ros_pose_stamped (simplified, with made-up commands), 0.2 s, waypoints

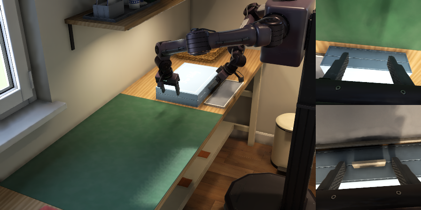R 414 -111 53, 62 0 -78, 0 100 0, 85. L 548 166 105, 1 -41 -91, 100 2 0, 71. Base. Camera -210 1775 954, 41 -79 -46, -89 -45 -2
right_pose: {position: {x: 0.4140, y: -0.1111, z: 0.0534}, orientation: {x: -0.001, y: 0.944, z: 0.000, w: 0.330}}
right_gripper: {position: 0.0849}
left_pose: {position: {x: 0.5479, y: 0.1659, z: 0.1051}, orientation: {x: 0.685, y: 0.698, z: -0.145, w: 0.148}}
left_gripper: {position: 0.0711}
base: {forward: 0.0000, left: 0.0000, turn_left: 0.000}

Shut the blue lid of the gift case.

right_pose: {position: {x: 0.4128, y: -0.1106, z: 0.0558}, orientation: {x: -0.001, y: 0.944, z: 0.000, w: 0.330}}
left_pose: {position: {x: 0.5468, y: 0.1668, z: 0.1057}, orientation: {x: 0.685, y: 0.698, z: -0.145, w: 0.148}}
base: {forward: 0.0001, left: 0.0002, turn_left: 0.000}
